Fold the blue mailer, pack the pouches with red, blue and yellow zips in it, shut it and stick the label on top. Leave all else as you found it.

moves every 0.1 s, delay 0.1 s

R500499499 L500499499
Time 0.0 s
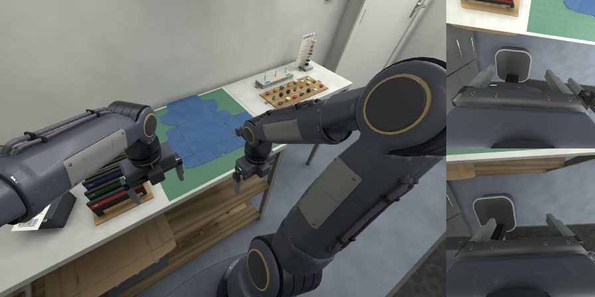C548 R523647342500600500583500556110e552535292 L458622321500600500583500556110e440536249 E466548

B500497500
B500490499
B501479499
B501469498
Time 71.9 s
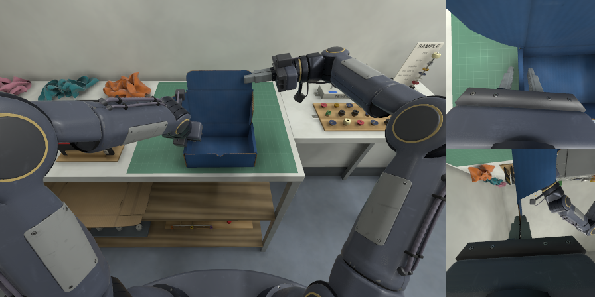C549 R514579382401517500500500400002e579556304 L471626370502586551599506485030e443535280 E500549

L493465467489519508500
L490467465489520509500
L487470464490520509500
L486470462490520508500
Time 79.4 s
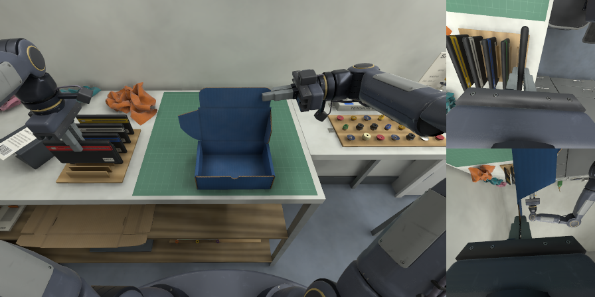C549 R524579362401517500500500400002e586547287 L408602340500600500500500400011e422535264 E500549

L543477499
L542481499
L526489499
L509496499
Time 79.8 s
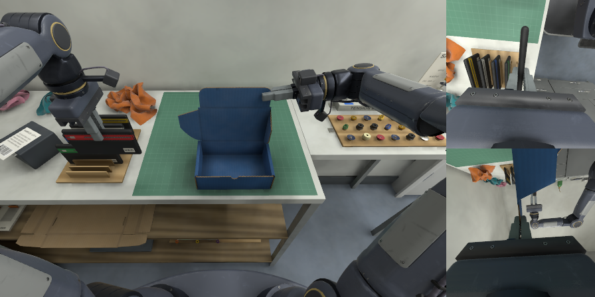C549 R524579362401517500500500400002e585547287 L426593340500600500500500400011e423534262 E500549

hold
hold
hold
hold
L499499499
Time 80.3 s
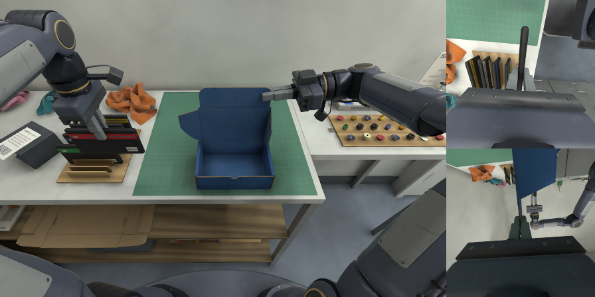C549 R524579362401517500500500400002e586547287 L426593340500600500500500400011e423534262 E500549

hold
L499500499
hold
hold
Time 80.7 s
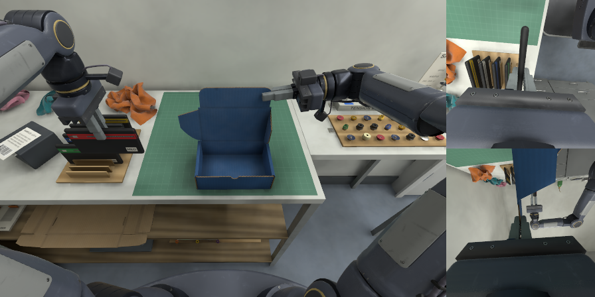C549 R524579362401517500500500400002e585547287 L426593340500600500500500400011e423534262 E500549

L524501496504500500500
L548503494509500500500
L558504492511500500500
L557504493511500500500
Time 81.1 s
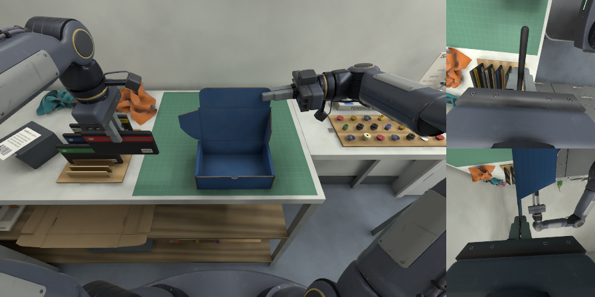C549 R524579362401517500500500400002e585547287 L439594339500600508500508400011e423534258 E500549

L556504497510500500500
L557504500510500500500
L556504503510499500500
L556504504510499499500
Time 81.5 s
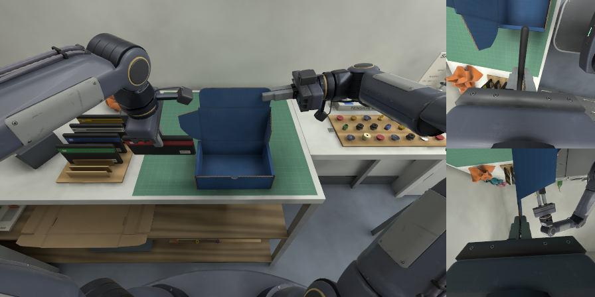C549 R524579362401517500500500400002e585547287 L463596338499597524500524403011e423534256 E500549

L556504505511500499500
L556505505511500500500
L555505505511500500500e527497519
L552505506510500499500
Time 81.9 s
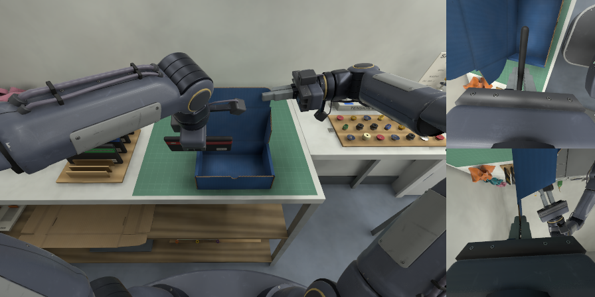C549 R524579362401517500500500400002e585547287 L488599341499592539501539408011e430533264 E500549

L542508505510500499500
L532513505509500500500
L520520507507500500500
L509528509504500500500
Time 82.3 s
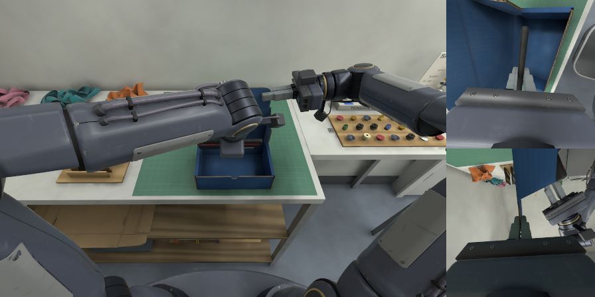C549 R524580362401517500500500400002e585547287 L505603343499586551501551414011e442532271 E500549

L503534510
L499534510
L499530509
L499522507500500499519
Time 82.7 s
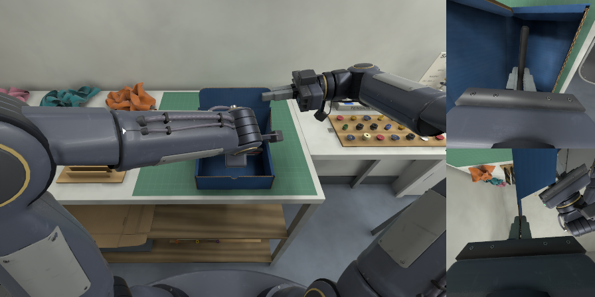C549 R524580362401517500500500400002e585547287 L507616347499585553501553415011e448533276 E500549

L499512504
L499503500
hold
hold
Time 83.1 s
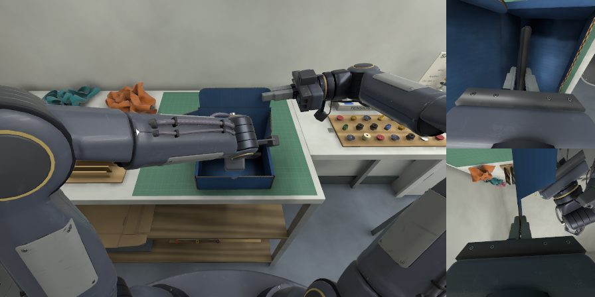C549 R524580362401517500500500400002e585547287 L507623350500585553501553415027e451534279 E500549

hold
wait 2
L499500498499500500500
L499505490493500500500
L500510482487500500500
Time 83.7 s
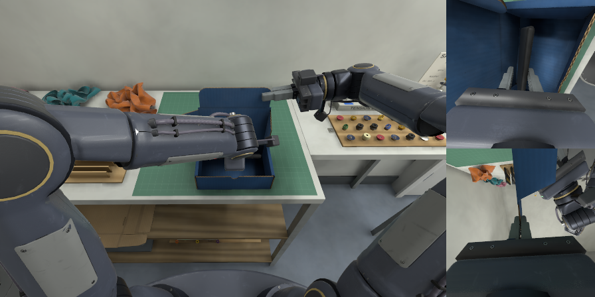C549 R524580362401517500500500400002e585547287 L506623349500586551501551414030e450534279 E500549

L500516481483500500500
L500520484481500500500
L500520487481500500500
L499513489482500499500
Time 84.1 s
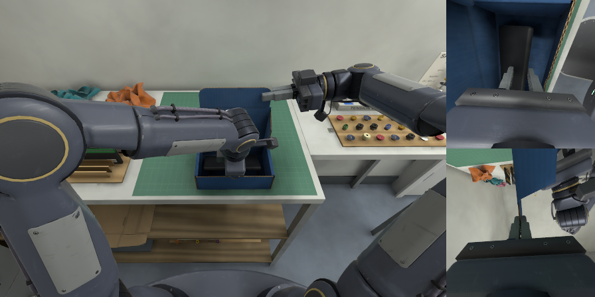C549 R524580362401517500500500400002e585547287 L507629342500595531501531405030e450537285 E500549

L498488494488500499500
L495461499493500500500
L487453499
L477459499498500500500
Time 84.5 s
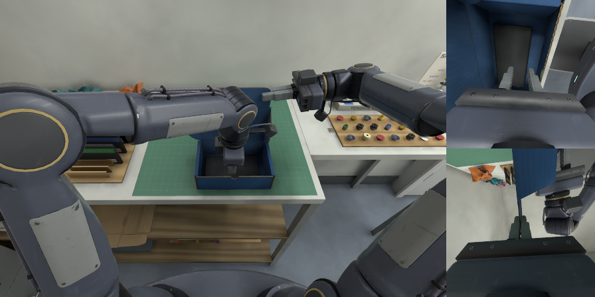C549 R524580362401517500500500400002e585547287 L505622340500599512501512401030e448538288 E500549

L465468498498500500500
L455475498498500500500
L448480497498500500500
L446483497
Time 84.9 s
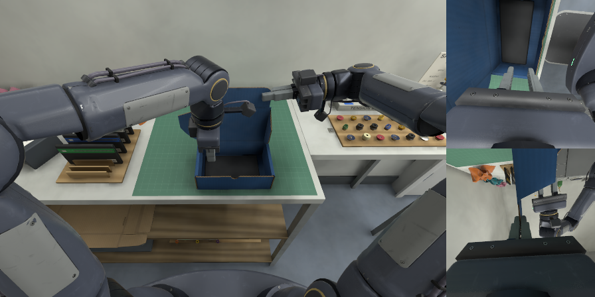C549 R524580362401517500500500400002e585547287 L489609339501600509501509400030e437535279 E500549

L445484498498500501500
L445486500
L446489504498500500500
L446492507
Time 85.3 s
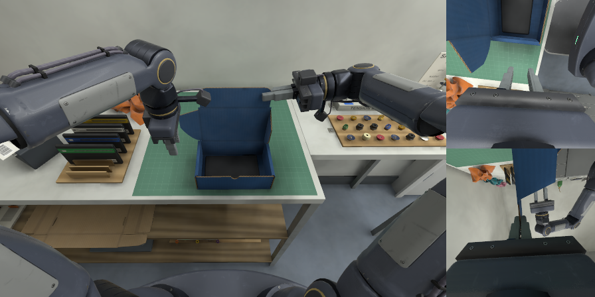C549 R524580362401517500500500400002e585547287 L466603339500600507501507400030e427534269 E500549

L446496513499501500500
L447499517498501501500
L446501520498500501500
L447502521
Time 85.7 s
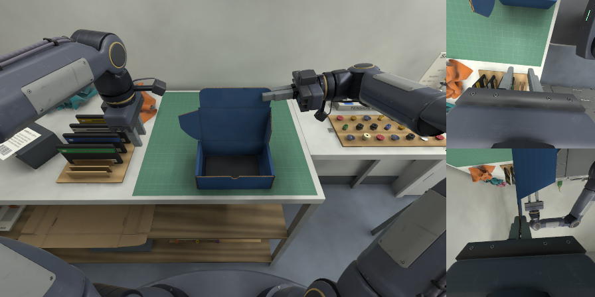C549 R524580362401517500500500400002e585547287 L445601345501600504500504400030e424535267 E500549

L448502521499500500500
L448502521
L447503521499500501500
L448505519499500501500
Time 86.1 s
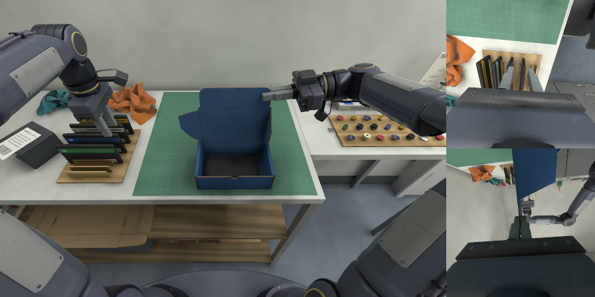C549 R525580362401517500500500400002e585547287 L419602355501600502500502400030e421538275 E500549

L448507517
L451508514499500500500
L470507508
L490505502
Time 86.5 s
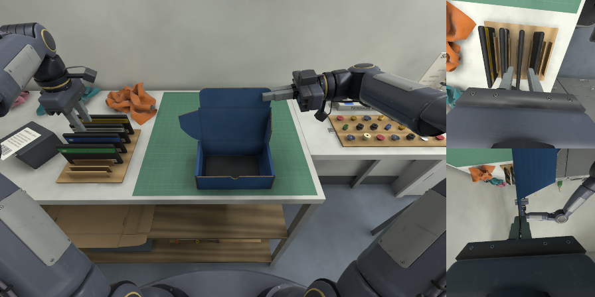C549 R525580362401517500500500400002e586547287 L398606362501600499500499400030e417544285 E500549

L500502499501500501500
hold
hold
hold
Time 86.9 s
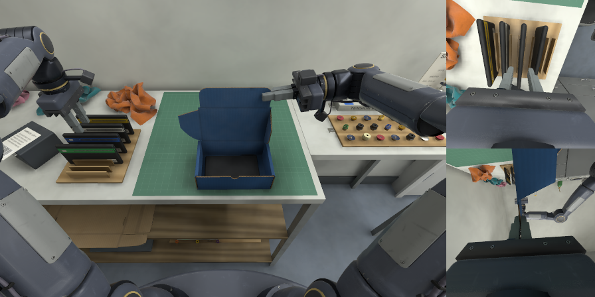C549 R524580362401517500500500400002e586547287 L397607363500600500500500400030e417545286 E500549

hold
hold
L501498499
hold
L501499499
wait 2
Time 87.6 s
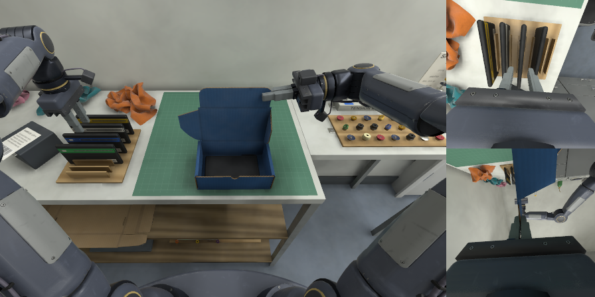C549 R524580362401517500500500400002e586547287 L397607363500600500500500400030e417545286 E500549

L502512498
L504526498
L503531498
L501526498
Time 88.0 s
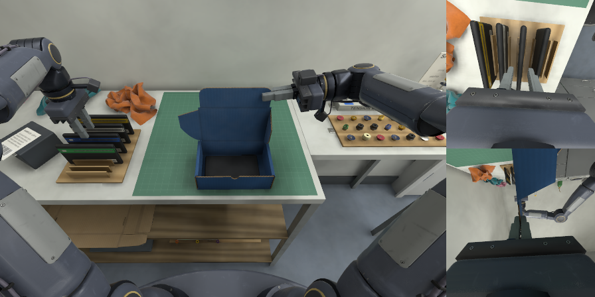C549 R524580362401517500500500400002e586547287 L399614362500600500500500400030e416545286 E500549

L500515499
hold
L501499499
L501499499500500500479
hold
